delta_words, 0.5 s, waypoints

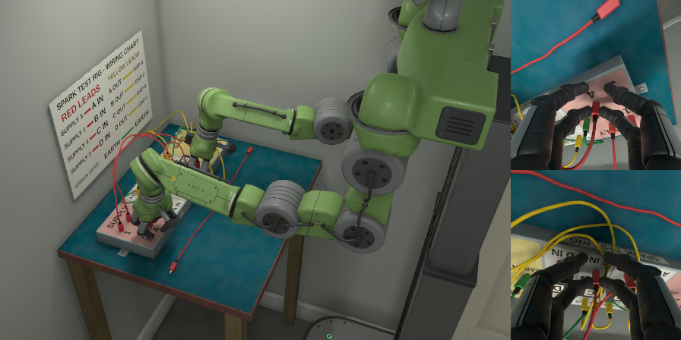R -156 1026 1208, -25 97 2, -8 0 -100, 19, tips 18 -18 147, 18 17 147, -18 11 144, -18 -11 144. L -247 1028 994, -11 97 23, -79 6 -61, 19, tips 18 18 146, 18 -17 147, -18 -11 145, -18 11 145. Base. Camera 1092, 1 64 77, 100 -2 0

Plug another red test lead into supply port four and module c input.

R right 1 down 6 tipright 1 open 1t500500500i500501500m500486494r500515493 L right 1 down 4 tipright 1 open 1t500500500i500500500m500514494r500485494
